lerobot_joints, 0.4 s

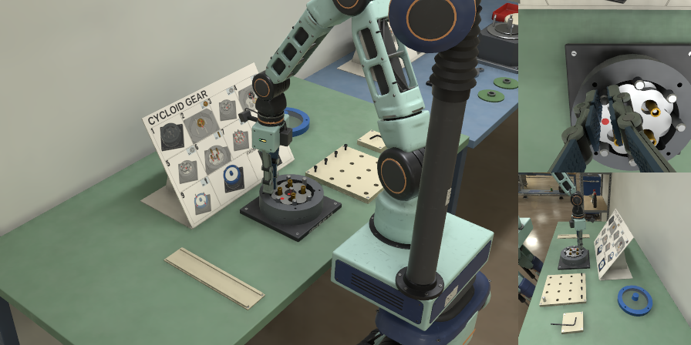R joints 17 26 11 120 -9 34 -16, 437 -52 72, 0 0 -100, 28 -96 0, 11. Torso joints 375. Base. Camera -492 1080 1064, 54 -64 -55, -76 -65 0
{"j1.pos": 17.1, "j2.pos": 26.1, "j3.pos": 11.4, "j4.pos": 120.4, "j5.pos": -8.8, "j6.pos": 34.2, "j7.pos": -15.9, "grip.pos": 8, "t1.pos": 375.3, "forward.pos": 0.0, "left.pos": 0.0, "turn_left.pos": 0.0}

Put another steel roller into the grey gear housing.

{"j1.pos": 17.0, "j2.pos": 26.9, "j3.pos": 11.2, "j4.pos": 120.6, "j5.pos": -8.9, "j6.pos": 33.3, "j7.pos": -15.8, "grip.pos": 0, "t1.pos": 375.4, "forward.pos": 0.0, "left.pos": 0.0, "turn_left.pos": 0.0}
